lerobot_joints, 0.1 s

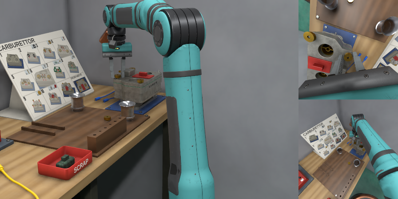R joints 12 7 90 0 83 14, 713 -142 123, 0 0 -100, 45 90 0, 30. Camera -736 673 539, 80 -53 -30, -55 -83 0
{"j1.pos": 12.3, "j2.pos": 6.7, "j3.pos": 89.8, "j4.pos": -0.1, "j5.pos": 83.2, "j6.pos": 14.2, "grip.pos": 27}

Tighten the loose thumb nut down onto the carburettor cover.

{"j1.pos": 12.3, "j2.pos": 6.7, "j3.pos": 89.8, "j4.pos": 0.0, "j5.pos": 83.2, "j6.pos": -20.1, "grip.pos": 27}
